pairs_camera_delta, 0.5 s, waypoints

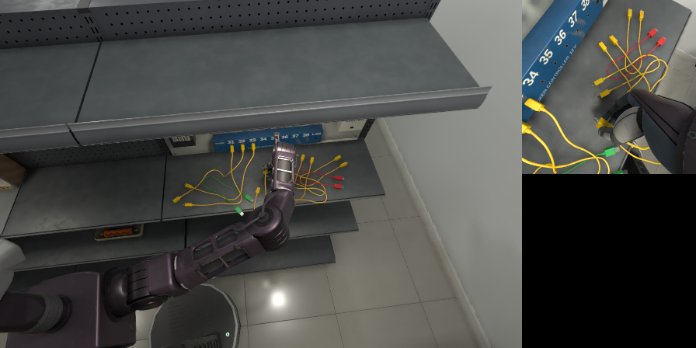R 21 -16 977, -68 17 71, 72 30 63, 9, tips 13 30 104, 18 52 105, 3 51 105, -11 47 102, -23 48 92. Base. Camera 2001, -1 -50 -87

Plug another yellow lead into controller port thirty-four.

position x=+0 y=+0 z=+0 grip=-9 thumb thumb_x=+0 thumb_y=+18 thumb_z=-7 index index_x=-1 index_y=-10 index_z=-4 middle middle_x=+1 middle_y=-8 middle_z=-3 ring ring_x=+0 ring_y=+0 ring_z=+0 little little_x=+0 little_y=+0 little_z=+0 | base forward=-12 left=-97 turn_left=+0.0
